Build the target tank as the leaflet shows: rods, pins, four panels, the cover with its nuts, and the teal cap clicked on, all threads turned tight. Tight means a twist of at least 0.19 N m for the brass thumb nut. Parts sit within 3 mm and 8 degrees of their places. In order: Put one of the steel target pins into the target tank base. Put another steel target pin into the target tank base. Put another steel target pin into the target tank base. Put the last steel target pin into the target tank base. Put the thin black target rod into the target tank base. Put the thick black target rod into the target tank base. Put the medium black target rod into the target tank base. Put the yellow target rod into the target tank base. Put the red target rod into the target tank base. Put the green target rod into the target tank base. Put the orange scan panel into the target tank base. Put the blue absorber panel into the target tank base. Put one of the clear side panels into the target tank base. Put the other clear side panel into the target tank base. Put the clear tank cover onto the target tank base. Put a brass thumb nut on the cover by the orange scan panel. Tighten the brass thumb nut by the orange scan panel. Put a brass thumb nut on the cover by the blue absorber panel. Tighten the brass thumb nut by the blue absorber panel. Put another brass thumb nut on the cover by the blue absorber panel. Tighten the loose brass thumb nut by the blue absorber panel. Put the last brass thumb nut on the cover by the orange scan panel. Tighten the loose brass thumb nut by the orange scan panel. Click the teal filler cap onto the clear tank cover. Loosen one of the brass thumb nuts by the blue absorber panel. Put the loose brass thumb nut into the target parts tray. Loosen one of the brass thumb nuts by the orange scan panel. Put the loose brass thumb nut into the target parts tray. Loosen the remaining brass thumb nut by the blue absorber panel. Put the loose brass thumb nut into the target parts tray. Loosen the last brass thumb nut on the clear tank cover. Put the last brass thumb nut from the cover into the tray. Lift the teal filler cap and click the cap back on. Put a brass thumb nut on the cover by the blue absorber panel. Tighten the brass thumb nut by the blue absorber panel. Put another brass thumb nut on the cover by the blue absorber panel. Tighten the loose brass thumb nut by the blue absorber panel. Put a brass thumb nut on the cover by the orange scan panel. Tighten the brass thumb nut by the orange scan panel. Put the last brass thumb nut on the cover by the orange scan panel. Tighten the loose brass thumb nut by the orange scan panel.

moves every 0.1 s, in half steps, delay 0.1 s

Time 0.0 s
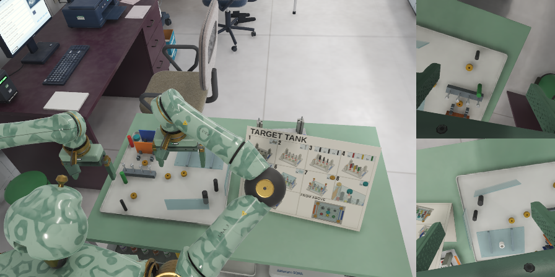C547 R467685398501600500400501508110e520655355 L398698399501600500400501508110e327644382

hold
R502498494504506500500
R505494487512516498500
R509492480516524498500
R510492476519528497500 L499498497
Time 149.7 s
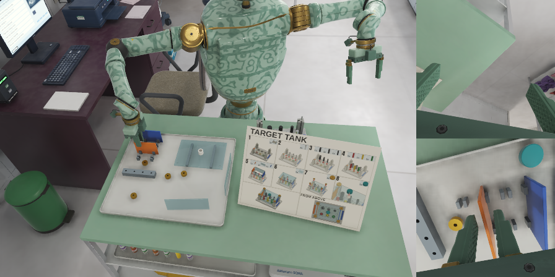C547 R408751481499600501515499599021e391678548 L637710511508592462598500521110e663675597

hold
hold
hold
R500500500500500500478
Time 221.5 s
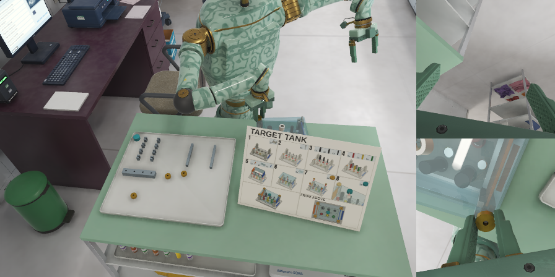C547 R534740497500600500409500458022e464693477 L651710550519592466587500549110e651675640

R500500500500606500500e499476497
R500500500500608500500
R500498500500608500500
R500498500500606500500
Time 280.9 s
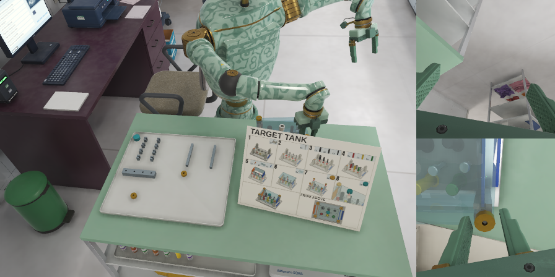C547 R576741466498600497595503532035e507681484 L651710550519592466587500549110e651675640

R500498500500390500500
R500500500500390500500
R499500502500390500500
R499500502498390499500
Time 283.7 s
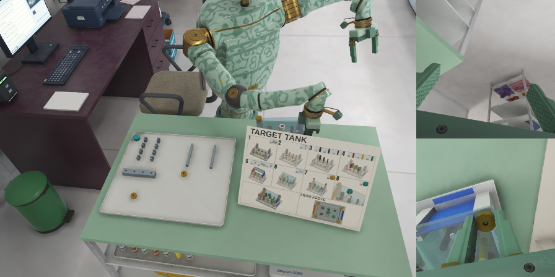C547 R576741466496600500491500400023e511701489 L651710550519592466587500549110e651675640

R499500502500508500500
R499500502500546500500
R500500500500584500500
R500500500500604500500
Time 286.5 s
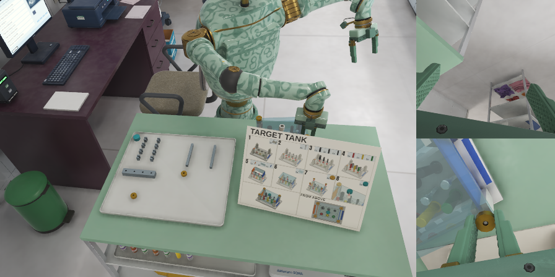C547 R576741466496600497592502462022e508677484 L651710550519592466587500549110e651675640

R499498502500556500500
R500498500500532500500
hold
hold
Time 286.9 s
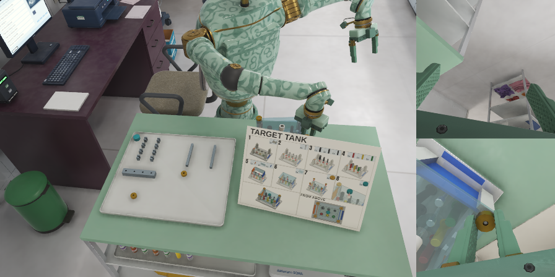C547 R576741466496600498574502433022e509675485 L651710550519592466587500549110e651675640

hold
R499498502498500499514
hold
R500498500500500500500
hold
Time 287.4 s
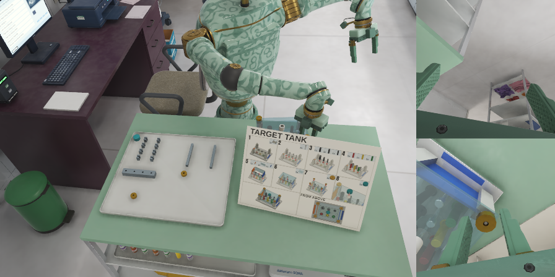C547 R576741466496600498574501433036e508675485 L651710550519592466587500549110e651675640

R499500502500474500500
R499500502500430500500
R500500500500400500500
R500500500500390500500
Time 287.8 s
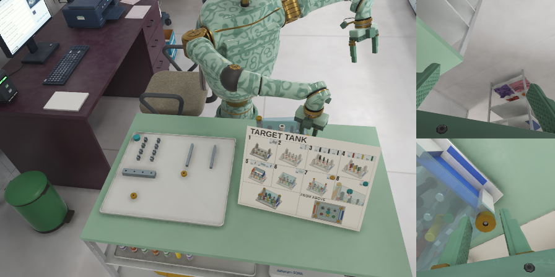C547 R576741466497600497588502452036e508677484 L651710550519592466587500549110e651675640

R500500500500388500500
R498500499500390500500
R498500499499390502500
R499498502499390502500e498514499
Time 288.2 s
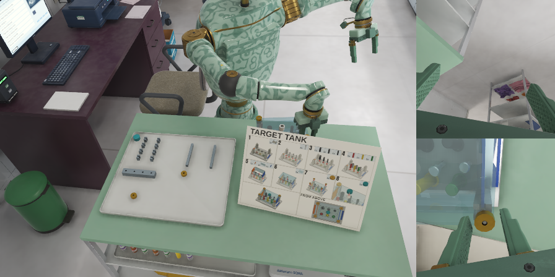C547 R576741466499600497595502532036e506682483 L651710550519592466587500549110e651675640

R501500503500390500500
R500498500500390500500
R499500502500390500500
R501500503500388500500
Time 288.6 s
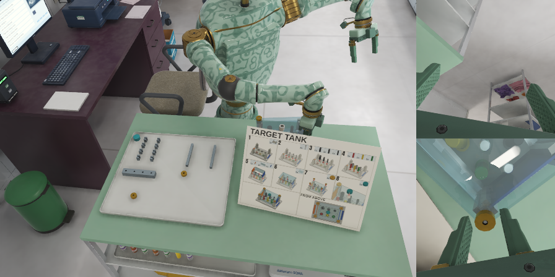C547 R576741466500600498540502591036e506686483 L651710550519592466587500549110e651675640

R499500502500388500500
R499498502500390500500
R499500502499390502500
R499500502499388502500
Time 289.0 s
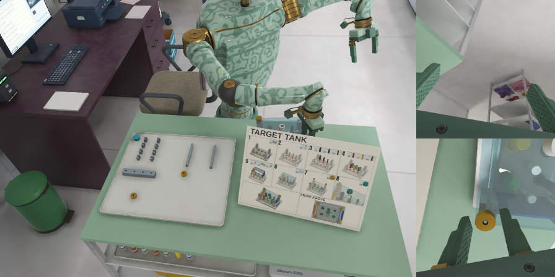C547 R576741466500600500459500591036e506691484 L651710550519592466587500549110e651675640

R500500500500390500500
R500498500500390500500
R499500502500390500500
R499498502500390500500
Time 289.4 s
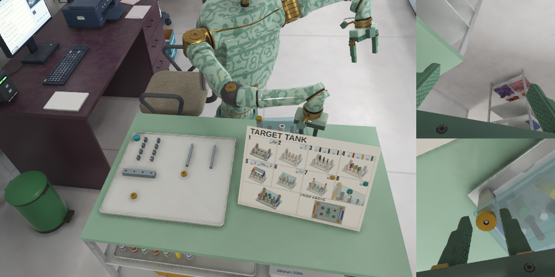C547 R576741466499600501405498531036e508694485 L651710550519592466587500549110e651675640

R497500501500390500500
R498500499498388499500
R500500500501390498500
R499498502500396500500
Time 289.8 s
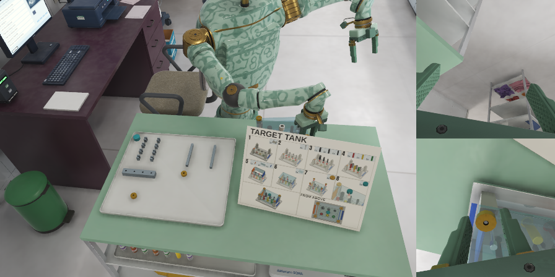C547 R576741466497600501413498450036e509698487 L651710550519592466587500549110e651675640

R497498501500404500500
R497500501500418500500
R500500500500434500500
R500498500500452500500
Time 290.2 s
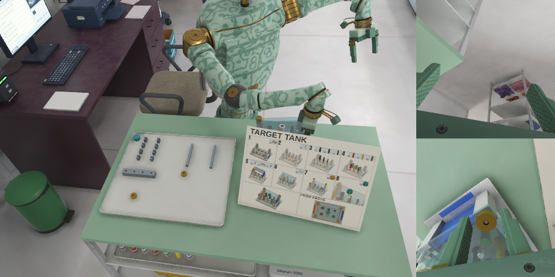C547 R576741467496600501467499406036e511700488 L651710550519592466587500549110e651675640

R500498500500472500500
R499500502500488500500
hold
hold
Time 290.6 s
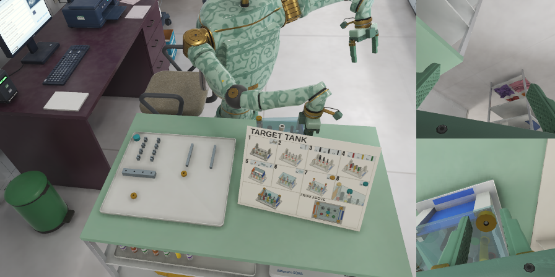C547 R576741467496600500491500400036e511701489 L651710550519592466587500549110e651675640

R498498499500500500464
hold
hold
hold
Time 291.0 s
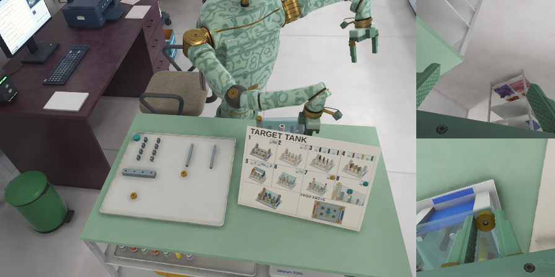C547 R576741466496600500491500400023e511701489 L651710550519592466587500549110e651675640

R499500502500524500500
R500500500498566499500
R500500500498594499500
R500500500500604500500
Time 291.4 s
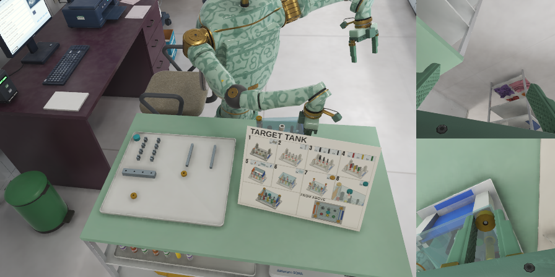C547 R576741466496600500469499405023e511700488 L651710550519592466587500549110e651675640

R500500500500606500500
R500500500500604500500
R500500500500604500500
R500500500500604500500
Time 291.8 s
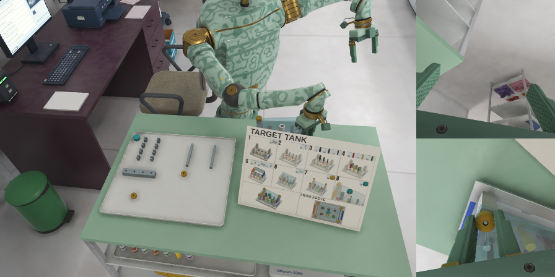C547 R576741466497600501411498454022e509697487 L651710550519592466587500549110e651675640

R500500500500604500500
R500498500500602500500
R500498500498604499500
R500498500498604499500
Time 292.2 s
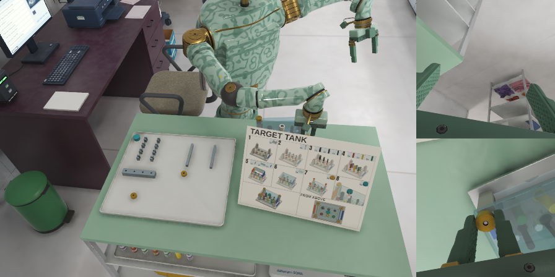C547 R576741466499600501405499530022e507694485 L651710550519592466587500549110e651675640

R500498500500604500500
R500498500500604500500
R500500500498604499500
R499500502498604499500
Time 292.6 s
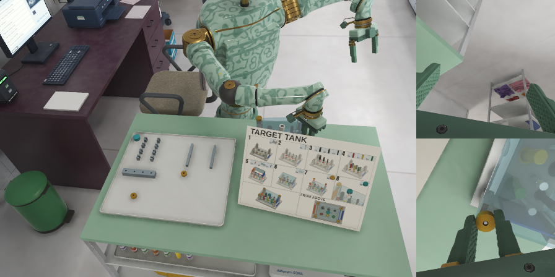C547 R576741466500600500453500589022e506691484 L651710550519592466587500549110e651675640

R499500502501604498500
R499500502501604498500
R499498502500600500500
R499498502500592500500
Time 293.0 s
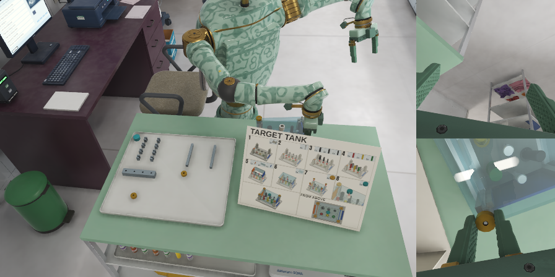C547 R576741466500600498529502596022e505687483 L651710550519592466587500549110e651675640

R499498502500578500500
R499498502500564500500
R499498502500546500500
hold
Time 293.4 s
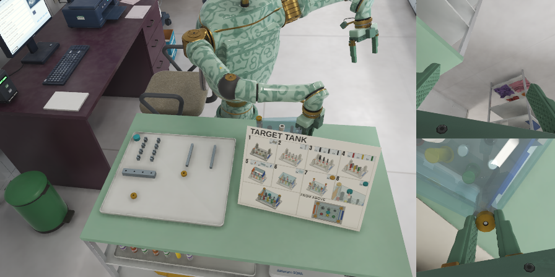C547 R576741466499600497577503564022e506684483 L651710550519592466587500549110e651675640

R500498500
R500498500500502500500
hold
R500498500500524500500
R500498500498562499500
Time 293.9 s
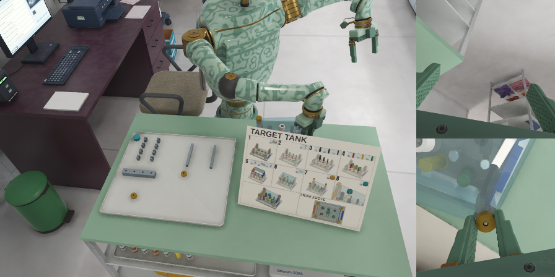C547 R576741466499600497583503556023e506683483 L651710550519592466587500549110e651675640

R500498500498566499500
R499498502500534500500
R499498502500510500500
hold
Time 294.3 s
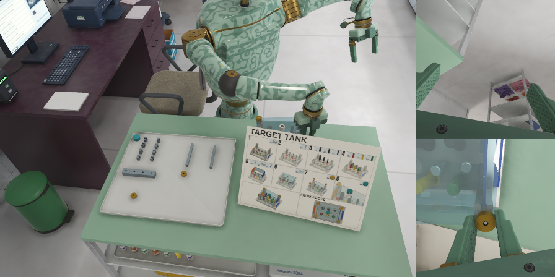C547 R576741466498600497597503524024e507681484 L651710550519592466587500549110e651675640

hold
R500500500500540500500
R500500500500574500500
R499498502500554500500
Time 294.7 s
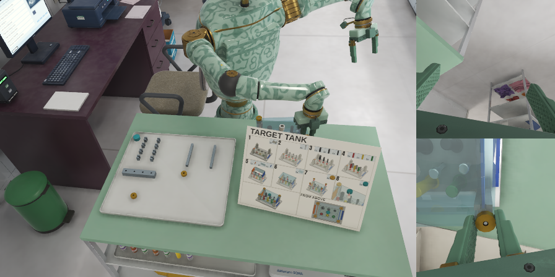C547 R576741466498600497599503511024e507680484 L651710550519592466587500549110e651675640

R500498500500520500500
hold
hold
R500498500500532500500
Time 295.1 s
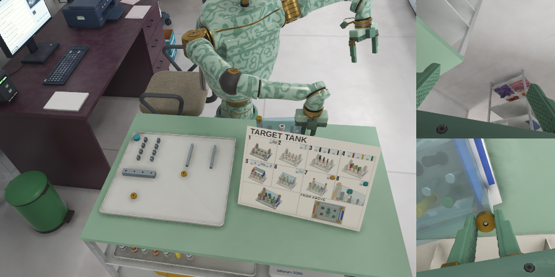C547 R576741466497600497599503488022e507679484 L651710550519592466587500549110e651675640

R500498500500556500500
R499498502500542500500
hold
R500498500498504499500
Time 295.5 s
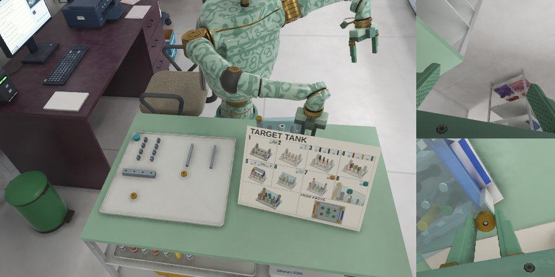C547 R576741466496600497593503462024e508678484 L651710550519592466587500549110e651675640

hold
hold
R500498500501500498512
hold
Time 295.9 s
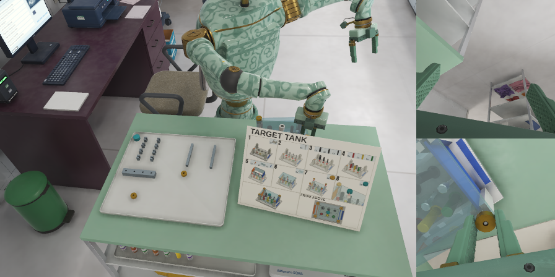C547 R576741466496600497592502461024e508678484 L651710550519592466587500549110e651675640

R499500502500500500500
hold
R499496502
R499484502
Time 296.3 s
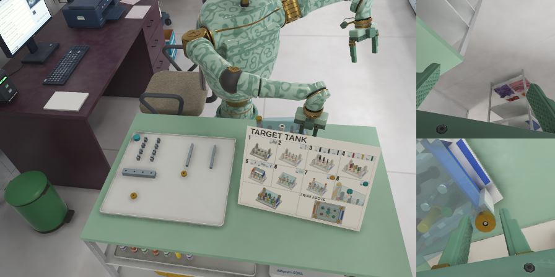C547 R576741466497600497592502461036e508678484 L651710550519592466587500549110e651675640

R497470501500500500503
R487462501500494500500
R472464503500490500500e470470489
R452478506500484500500
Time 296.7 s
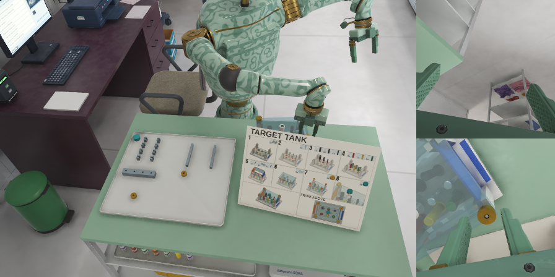C547 R575736466497600497593502463039e506675484 L651710550519592466587500549110e651675640

R433492509500480500500
R415498511500474500500
R401498512502472501500
R394498514502470501500
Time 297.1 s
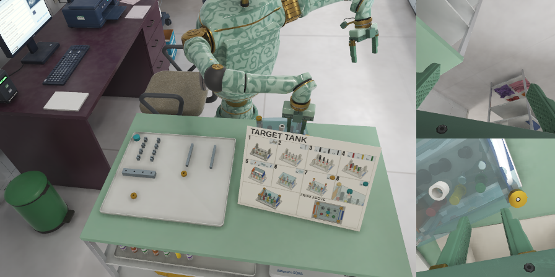C547 R562733468498600496597501477039e491671479 L651710550519592466587500549110e651675640

R394500514502470501500
R392500508502468501500
R394500505500468500500
R393500500500470500500
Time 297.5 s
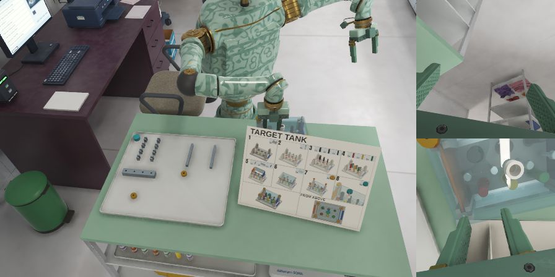C547 R539733470499600497600501499039e468672476 L651710550519592466587501549110e651675640

R392500498501470503500
R395502492501470503500
R394502488501468503500
R395500481501468503500
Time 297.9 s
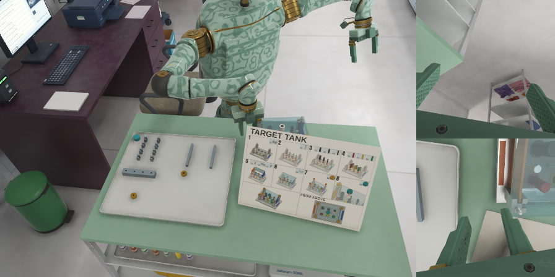C547 R517733470500600497598501522039e445675481 L651710550519592466587501549110e651675640

R395500477501470503500
R396500473502470501500
R398500469500470500500
R398500463499470502500
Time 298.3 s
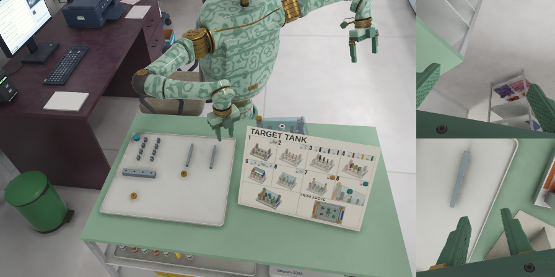C547 R495733465501600498590500544039e426678491 L651710550519592466587500549110e651675640

R402500460499470502500
R402500458499470502500
R405500457499470502500
R411504460499472502500
